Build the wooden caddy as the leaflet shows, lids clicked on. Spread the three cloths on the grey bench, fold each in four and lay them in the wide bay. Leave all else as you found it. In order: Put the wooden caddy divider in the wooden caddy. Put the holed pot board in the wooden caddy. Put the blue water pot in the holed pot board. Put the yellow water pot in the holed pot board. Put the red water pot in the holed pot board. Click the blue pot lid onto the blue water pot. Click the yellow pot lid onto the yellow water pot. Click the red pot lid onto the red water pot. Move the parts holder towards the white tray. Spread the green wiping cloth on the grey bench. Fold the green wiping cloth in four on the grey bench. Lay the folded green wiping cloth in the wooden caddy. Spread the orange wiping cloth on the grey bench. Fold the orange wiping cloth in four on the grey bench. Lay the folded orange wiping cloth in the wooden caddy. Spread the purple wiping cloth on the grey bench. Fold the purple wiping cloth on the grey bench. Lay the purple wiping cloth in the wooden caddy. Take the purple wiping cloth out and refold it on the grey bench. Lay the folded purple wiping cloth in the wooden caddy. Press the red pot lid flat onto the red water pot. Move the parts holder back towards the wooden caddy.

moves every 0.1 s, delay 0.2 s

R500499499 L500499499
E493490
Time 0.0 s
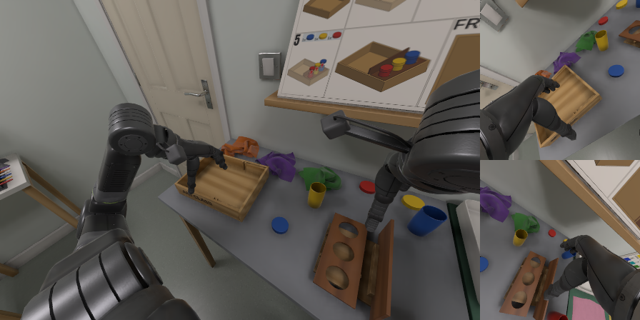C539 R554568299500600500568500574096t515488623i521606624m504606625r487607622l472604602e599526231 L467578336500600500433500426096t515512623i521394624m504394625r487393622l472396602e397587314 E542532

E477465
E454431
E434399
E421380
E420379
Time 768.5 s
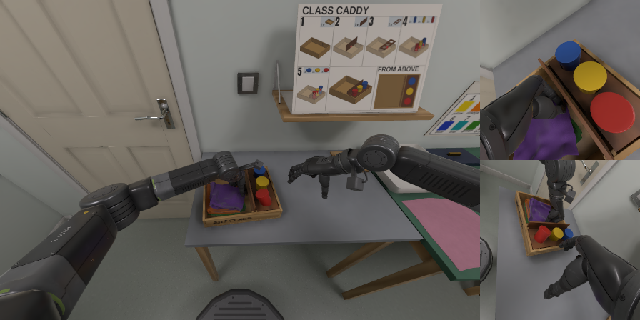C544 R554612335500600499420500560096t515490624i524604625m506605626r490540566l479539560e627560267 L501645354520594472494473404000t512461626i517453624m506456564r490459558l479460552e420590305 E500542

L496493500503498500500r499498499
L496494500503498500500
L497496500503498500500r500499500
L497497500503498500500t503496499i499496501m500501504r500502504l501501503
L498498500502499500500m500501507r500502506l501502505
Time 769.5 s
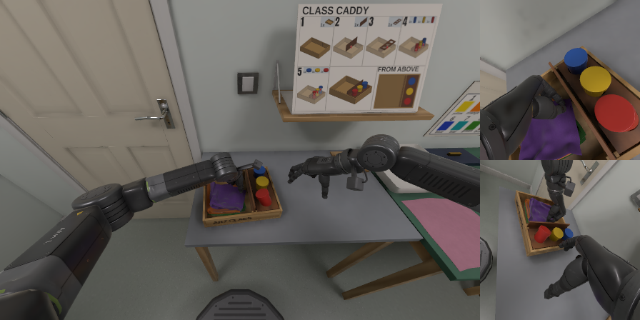C544 R554612335500600499420500560096t515490624i524604625m506605626r490540566l479539560e627560267 L499641355521596483500482402000t513459625i516447626m506457571r490459563l479461557e417590304 E500542

Lt502494498l500500499
Lt502497499i500497501
Lt520489496i499479504m500501510r500500502
Lt539476486i499447498m498485541r499499528l502503508
Lt543464472i507424479m497438554r496466556l496490537
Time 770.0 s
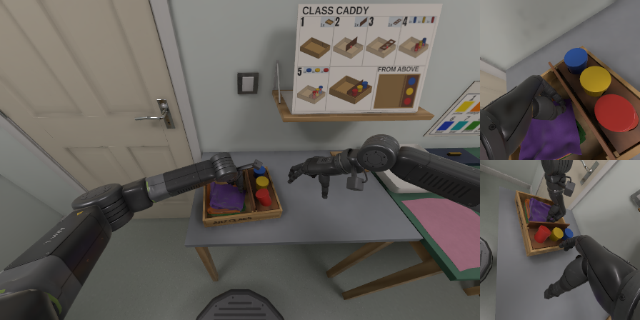C544 R554612335500600499420500560096t515490624i524604625m506605626r490540566l479539560e627560267 L499641355521596482500482402000t515458624i517445626m506457570r490459561l478460556e417590304 E500542

L499499499t526458462i510434468m498396522r491411542l487449546
Lt506461462i509464474m500414492r494404506l479421520
Lt492474474i505486486r497440483l485434492
Lt496489489i501499499m501491493r501484491l495469484
Lt499502503i495517515m500513508r501502502l500491493
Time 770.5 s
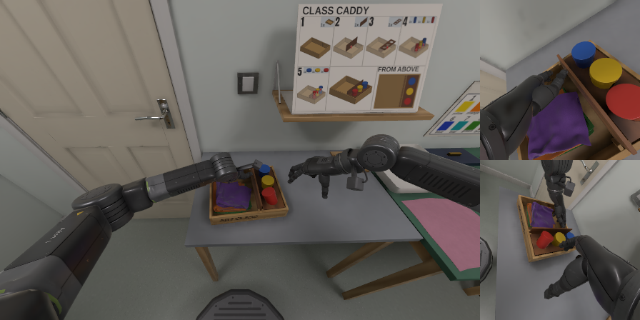C544 R554612336500600499420500560096t515490624i524604625m506605626r490540566l479539560e628560267 L499641355521596482500482402032t563408585i525361602m503361615r482380616l465412605e417590304 E500542

Lt499518512i490549529m500560515r502536516l502512508
Lt488532513i493577524m501594486r505580501l508551514
Lt475542505i497570509m502576456r506585465l516575487
Lt471540496i500540499m502536456r504552450l514559461
Lt479527494r502515466l513524463
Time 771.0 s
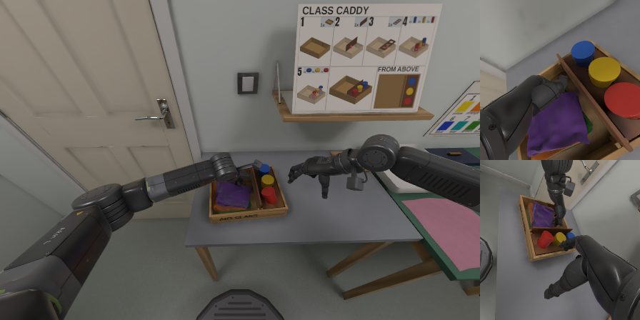C544 R554612335500600499420500560096t515490624i524604625m506605626r490540566l479539560e627560267 L499641355521596482500482402000t553415587i517407627m504421622r486408620l463403602e417590304 E500542

Lt489513497i500504499m500502493l503502482
Lt495504498i500502499m500500495r500501494l500500493
Lt497502498i500506498r500500495
Li500504499
Li501504499
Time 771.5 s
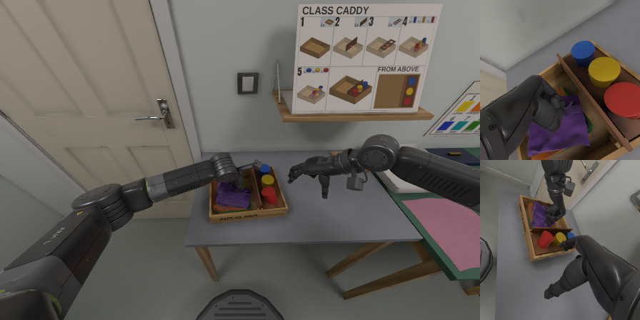C544 R554612335500600499420500560096t515490624i524604625m506605626r490540566l479539560e627560267 L499641355521596482500482402000t522455582i517448626m506456575r490460568l477461560e417590304 E500542

Li500501500
hold
L499499502501499500500
L499499504502499500500
L500498504503499499500
L500498504503499499500
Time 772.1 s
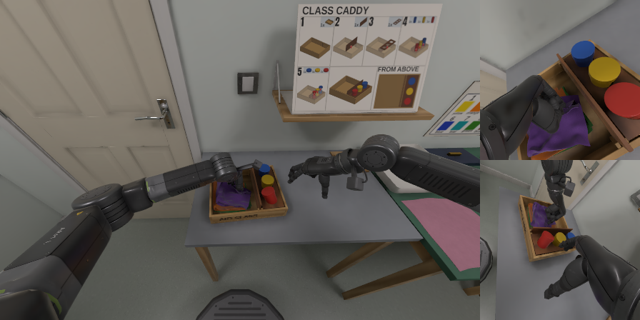C544 R554612335500600499420500560096t515490624i524604625m506605626r490540566l479539560e627560267 L499641355521596483500483402000t521456581i517452625m506456574r490460566l477462559e417590304 E500542

L500498505503498500500
L500498505502498500500
L500498504502498499500
L500497504503498499500
L500497504504498499500
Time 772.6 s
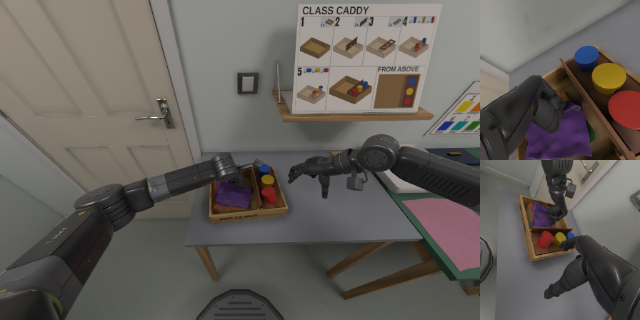C544 R554612335500600499420500560096t515490624i524604625m506605626r490540566l479539560e627560267 L500641358522597488503487401000t521456581i517452625m506456574r490460566l477462559e418590304 E500542

L500497504504499500500
L500496503503499500500
L501495503503498500500
L501495503503498499500
L501495502503498499500
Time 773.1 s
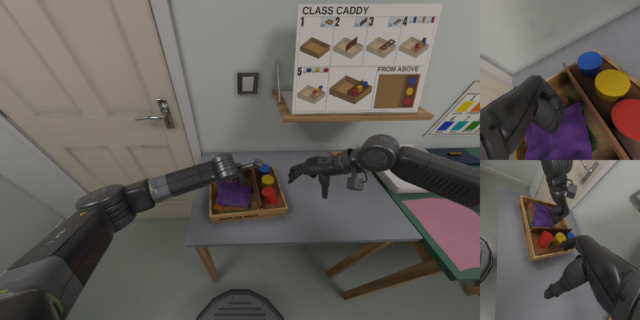C544 R554612335500600499420500560096t515490624i524604625m506605626r490540566l479539560e627560267 L500640361523597494505492400000t521456581i517452625m506456574r490460566l477462559e418591304 E500542

L500494502503498499500
L500493501503499500500
L501494501502499500500
L501494500502499500500
L501493499502499500500e501496502
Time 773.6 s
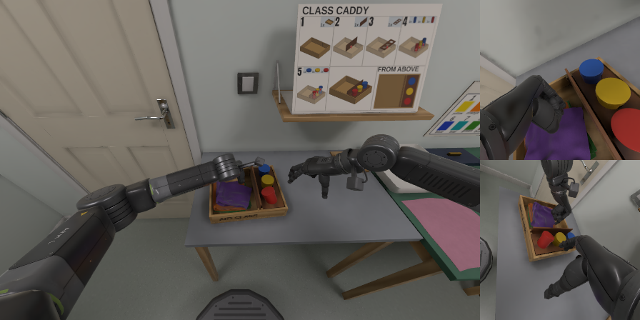C544 R554612335500600499420500560096t515490624i524604625m506605626r490540566l479539560e627560267 L501637363524597500509497400000t521456581i517452625m506456574r490460566l477462559e419591304 E500542

L501493499503499500500e500496502
L501493498
L501494497
L502494497501500500500
L502494497502500500500
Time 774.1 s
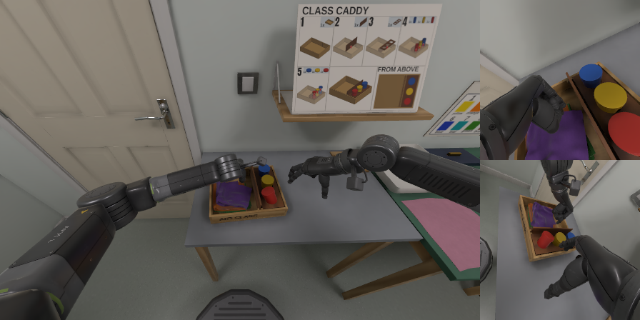C544 R554612335500600499420500560096t515490624i524604625m506605626r490540566l479539560e627560267 L502634363524597503510501401000t521456581i517452625m506456574r490460566l477462559e419590305 E500542

L502494496
L502494496
L502495496501500500500
L501496496
hold
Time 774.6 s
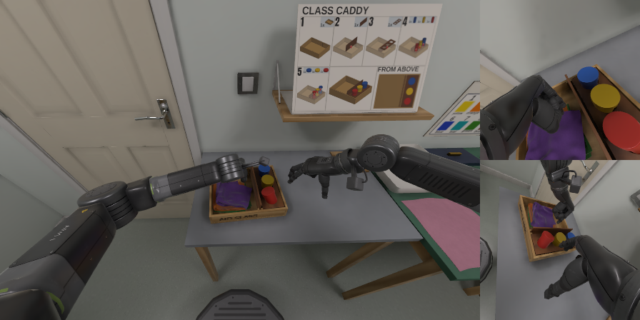C544 R554612336500600499420500560096t515490624i524604625m506605626r490540566l479539560e627560267 L503632362524597505510503401000t521456581i517452625m506456574r490460566l477462559e420589305 E500542

hold
hold
L500501498
L501503496
L503506493499500499500
L504507492498500499500
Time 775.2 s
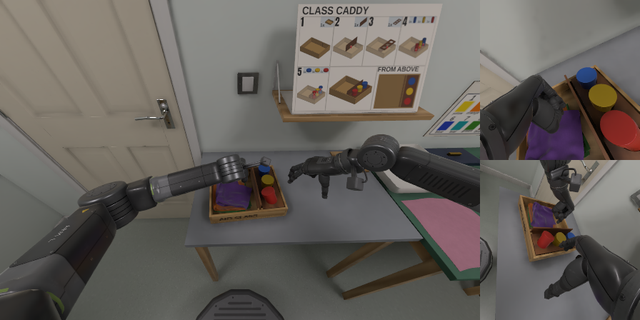C544 R554612336500600499420500560096t515490624i524604625m506605626r490540566l479539560e627560267 L504631361524597506510504401000t521456581i517452625m506456574r490460566l477462559e420589305 E500542

L504508492498500500500
L503509492498500500500
L503510493
L503511494
L503510494
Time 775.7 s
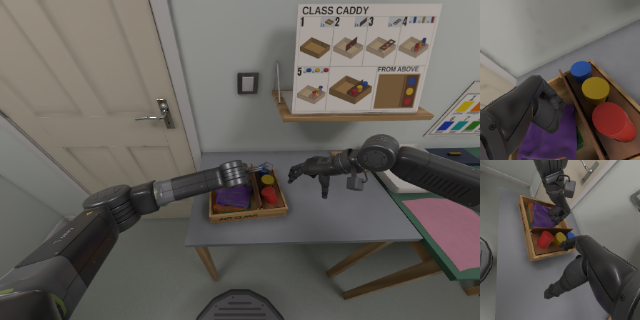C544 R554612336500600499420500560096t515490624i524604625m506605626r490540566l479539560e627560267 L506636357524597503510501401000t521456581i517452625m506456574r490460566l477462559e421592304 E500542

L503511494
L502511495
L501511497e503503499
L501509498e502501500
L500506499
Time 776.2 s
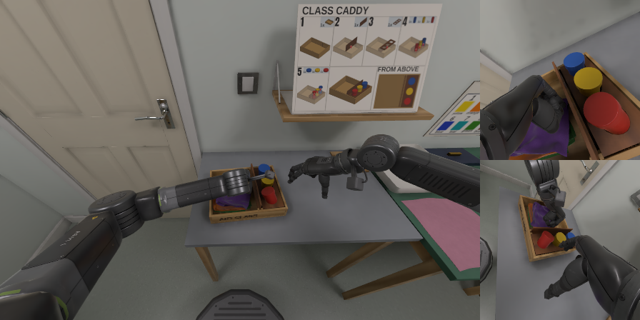C544 R554612336500600499420500560096t515490624i524604625m506605626r490540566l479539560e627560267 L508641355524597503510500401000t521456581i517452625m506456574r490460566l477462559e423595303 E500542

hold
L499500499
hold
hold
L499499499
L499500499499499500500
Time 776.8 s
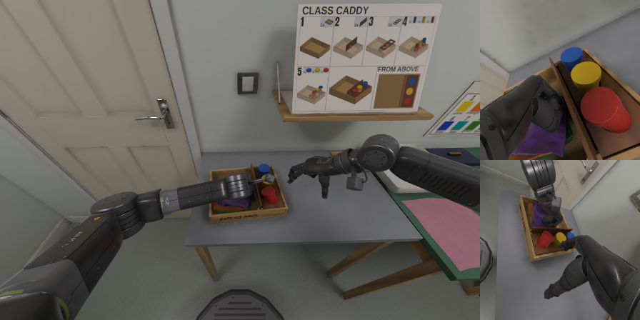C544 R554612336500600499420500560096t515490624i524604625m506605626r490540566l479539560e627560267 L508645354524597503510500401000t521456581i517452625m506456574r490460566l477462559e423596303 E500542

L499501498
hold
L499501499
hold
L499501499
L499501499
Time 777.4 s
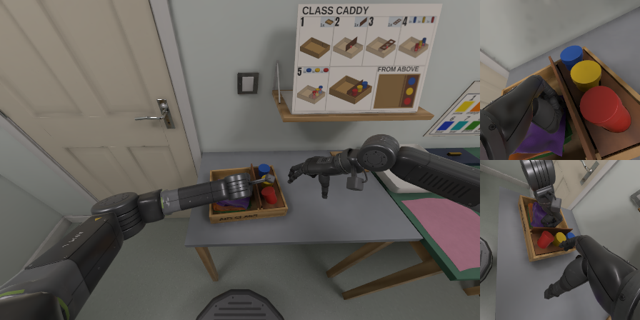C544 R554612336500600499420500560096t515490624i524604625m506605626r490540566l479539560e627560267 L508646354524597502511499401000t521456581i517452625m506456574r490460566l477462559e424596302 E500542

hold
L499500500
L499501499
L500501499
L500501499
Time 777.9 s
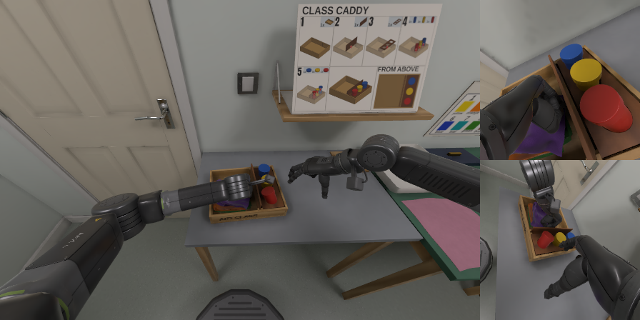C544 R554612336500600499420500560096t515490624i524604625m506605626r490540566l479539560e627560267 L508647354524597502511499401000t521456581i517452625m506456574r490460566l477462559e424597302 E500542

hold
L499501499
hold
L499499499
hold
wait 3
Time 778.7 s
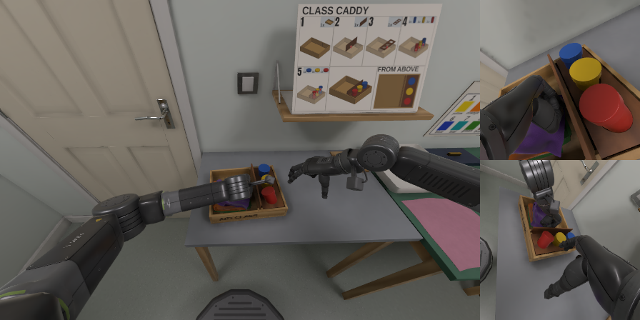C544 R554612336500600499420500560096t515490624i524604625m506605626r490540566l479539560e627560267 L508647354524597502511499401000t521456581i517453624m506456574r490460566l477462559e424597302 E500542

hold
L499499499
L499497499501501500500i500499500
L499494500
L499494502
L499495504i500498501
L499498504i500498501
L499500503
L499502502
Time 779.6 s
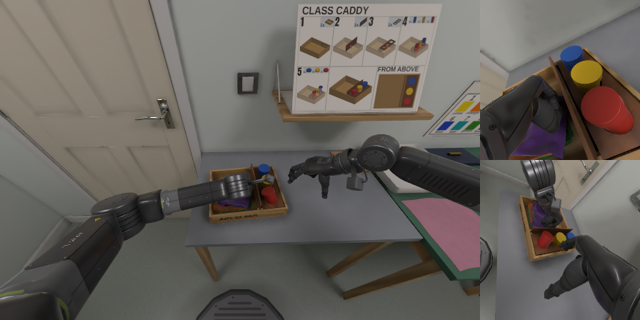C544 R554612336500600499420500560096t515490624i524604625m506605626r490540566l479539560e627560267 L508646355524597503510500401000t521456580i518454624m506456574r490460566l477462559e424596302 E500542

L499502500
L499502499
hold
L499501499
L499501499
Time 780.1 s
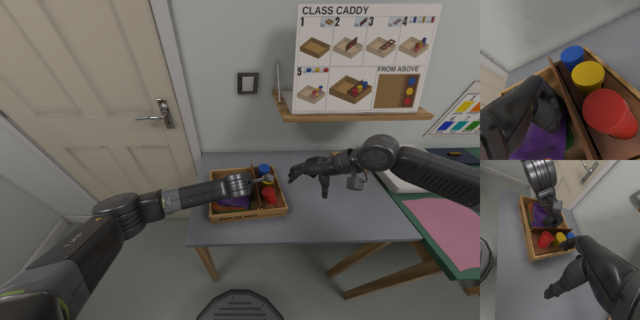C544 R554612336500600499420500560096t515490624i524604625m506605626r490540566l479539560e627560267 L508647356524597503510500401000t521456580i518452625m506456574r490460566l477462559e424597302 E500542

hold
L499500499i499500500
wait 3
L500500500
Li500499500
hold
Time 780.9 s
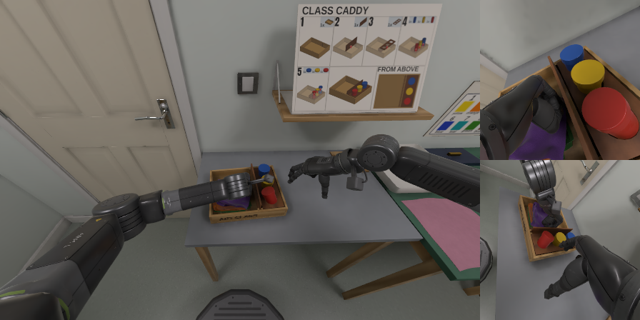C544 R554612336500600499420500560096t515490624i524604625m506605626r490540566l479539560e627560267 L508647356524597503510500401000t521456580i517453624m506456574r490460566l477462559e424597302 E500542

L499499500
L499499502
L498499505i499497501
L498500507501500500500
L498500508502500500500
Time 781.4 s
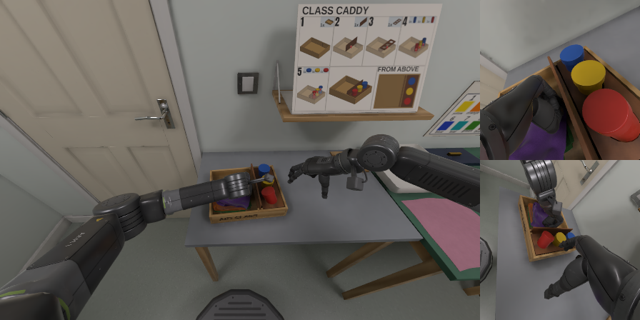C544 R554612336500600499420500560096t515490624i524604625m506605626r490540566l479539560e627560267 L508648357524597503510500401000t521456580i518455624m506456574r490460566l477462559e424597302 E500542

L498501509502500500500i499496501
L497501510502500500500i499495501
L497501510
L498501509502500500500
L498502507
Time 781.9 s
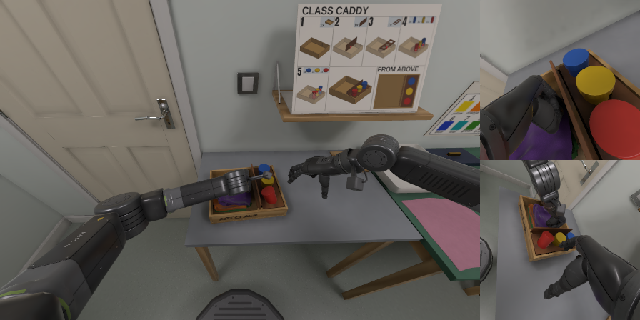C544 R554612336500600499420500560096t515490624i524604625m506605626r490540566l479539560e627560267 L507648362524597505510503401000t521456580i518455624m506456574r490460566l477462559e425597303 E500542

L498502506
L498502505501500500500
L498501503
L499501501i498493502
hold
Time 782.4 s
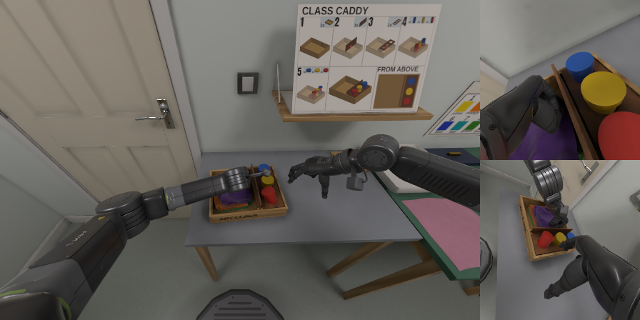C544 R554612336500600499420500560096t515490624i524604625m506605626r490540566l479539560e627560267 L507648366524597507510505401000t521456580i518456623m506456574r490460566l477462559e426596303 E500542

Li498492502
L499502499i498492502
L499498499i498491502
L499495497
L498490497i498491502
L498485497500499500500i499496501
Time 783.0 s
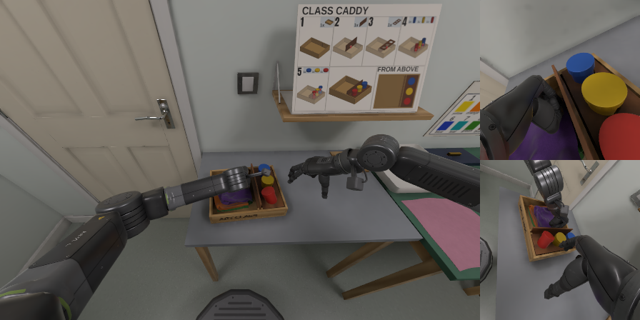C544 R554612336500600499420500560096t515490624i524604625m506605626r490540566l479539560e627560267 L507647366524597507510505401000t521456580i517452624m506456574r490460566l477462559e426596303 E500542

L497481499i500501500
L496480500
L495480502i500501500
L495480502
L494481503i500501500
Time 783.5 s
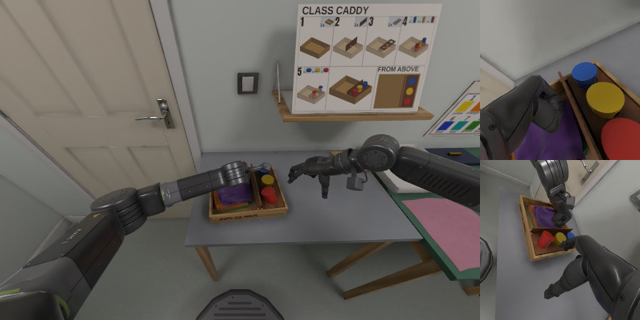C544 R554612335500600499420500560096t515490624i524604625m506605626r490540566l479539560e627560267 L506641366523597508511505401000t521456580i517451625m506456574r490460566l477462559e424594304 E500542

L494481503e495488505
L494481503
L493481503
L492482503
L492482504
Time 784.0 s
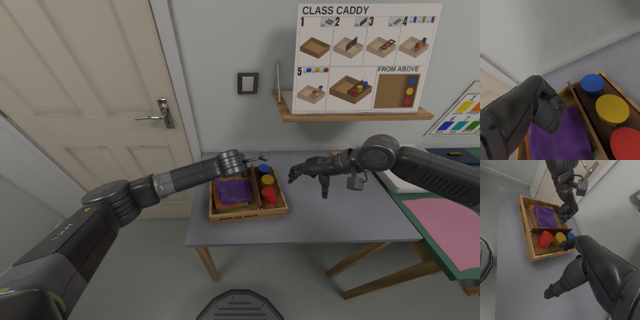C544 R554612335500600499420500560096t515490624i524604625m506605626r490540566l479539560e627560267 L503630368524597508511505401000t521456580i517452625m506456574r490460566l477462559e422589306 E500542

L494484503
L495488503
L496492502
hold
L498498499
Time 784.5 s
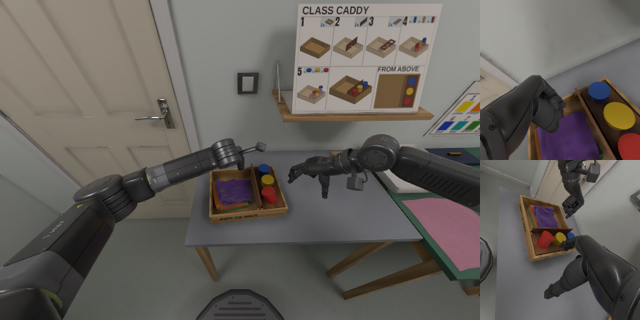C544 R554612335500600499420500560096t515490624i524604625m506605626r490540566l479539560e627560267 L500623369524597507511505401000t521456580i517452625m506456574r490460566l477462559e420585307 E500542

hold
hold
L498497496500503501500
L496495493500507502500
L493494490500510503500
L492493487500512504500
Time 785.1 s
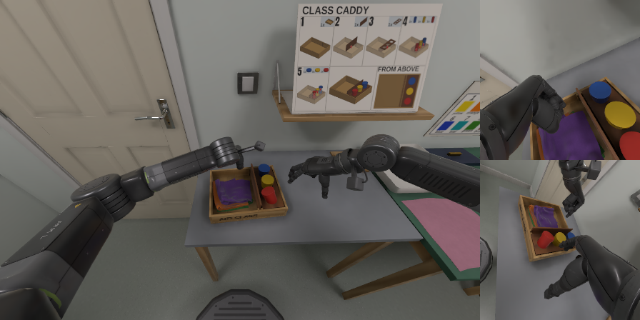C544 R554612335500600499420500560096t515490624i524604625m506605626r490540566l479539560e627560267 L499622369523597507508505400000t521456580i517452625m506456574r490460566l477462559e419585307 E500542

L491493486500513504500
L491494485499514504500e484491497
L491496485499514504500e485490497
L491495485499513504500
L491497484499513504500
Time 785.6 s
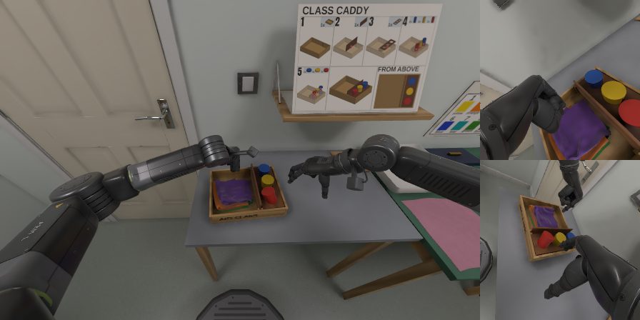C544 R554612335500600499420500560096t515490624i524604625m506605626r490540566l479539560e628560267 L495620362517599502486504401000t521456580i517452625m506456574r490460566l477462559e411582306 E500542

L491497484499514504500
L490498484499514504500
L489498485499513504500
L490500484499513504500
L490501484500513505500
